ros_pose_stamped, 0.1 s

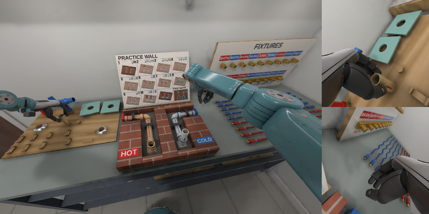R 646 -252 97, -1 -3 -100, 28 -96 2, 11, tips 16 34 124, 24 60 125, 7 60 125. L 541 530 75, 0 0 -100, -98 18 0, 27, tips 15 -25 125, 23 -67 126, 6 -68 126. Base. Head 0 43. Camera 155 0 508, 73 0 -68, 0 -100 0
right_pose: {position: {x: 0.6458, y: -0.2516, z: 0.0975}, orientation: {x: 0.990, y: 0.140, z: -0.008, w: 0.012}}
right_gripper: {position: 0.0113}
right_thumb: {thumb_x: 0.0156, thumb_y: 0.0340, thumb_z: 0.1242}
right_index: {index_x: 0.0240, index_y: 0.0603, index_z: 0.1254}
right_middle: {middle_x: 0.0067, middle_y: 0.0605, middle_z: 0.1249}
left_pose: {position: {x: 0.5405, y: 0.5299, z: 0.0754}, orientation: {x: 0.642, y: -0.767, z: 0.000, w: 0.001}}
left_gripper: {position: 0.0272}
left_thumb: {thumb_x: 0.0155, thumb_y: -0.0254, thumb_z: 0.1246}
left_index: {index_x: 0.0234, index_y: -0.0670, index_z: 0.1259}
left_middle: {middle_x: 0.0064, middle_y: -0.0681, middle_z: 0.1256}
base: {forward: 0.0000, left: 0.0000, turn_left: 0.000}
head: {pan: -0.002, tilt: 0.751}

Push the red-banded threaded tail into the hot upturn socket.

right_pose: {position: {x: 0.6457, y: -0.2516, z: 0.0976}, orientation: {x: 0.990, y: 0.140, z: -0.008, w: 0.012}}
right_gripper: {position: 0.0114}
right_thumb: {thumb_x: 0.0156, thumb_y: 0.0338, thumb_z: 0.1242}
right_index: {index_x: 0.0243, index_y: 0.0600, index_z: 0.1256}
right_middle: {middle_x: 0.0066, middle_y: 0.0599, middle_z: 0.1248}
left_pose: {position: {x: 0.5404, y: 0.5299, z: 0.0755}, orientation: {x: 0.642, y: -0.767, z: 0.000, w: 0.001}}
left_gripper: {position: 0.0084}
left_thumb: {thumb_x: 0.0155, thumb_y: -0.0304, thumb_z: 0.1246}
left_index: {index_x: 0.0234, index_y: -0.0600, index_z: 0.1259}
left_middle: {middle_x: 0.0064, middle_y: -0.0621, middle_z: 0.1256}
